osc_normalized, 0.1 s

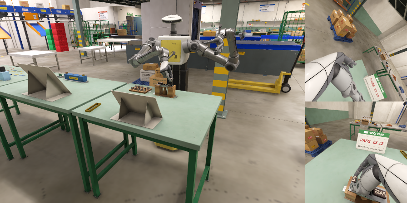R 607 205 147, -9 47 -88, 99 -2 -11, 10, tips 16 32 134, 17 69 135, 7 48 68, -11 46 61. L 461 457 387, 78 -59 -21, -47 -77 42, 104, tips 9 10 133, 25 -112 135, 6 -113 135, -11 -113 131. Base. Camera 1902 719 540, -82 -43 -39, -46 89 -2

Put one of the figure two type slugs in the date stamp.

[0.004, 0.001, -0.016, 0.000, 0.000, 0.000, 1.00, -0.006, -0.018, 0.001, -0.002, 0.012, 0.006, 0.000, 0.000, 0.000, 0.000, 0.000, 0.000, 0.000, 0.000, 0.000, 0.000, 0.000, 0.000, -1.00, 0.000, 0.000, 0.000, 0.000, 0.000, 0.000, 0.000, 0.000, 0.000, 0.000, 0.000, 0.000, 0.000, 0.000, 0.000]
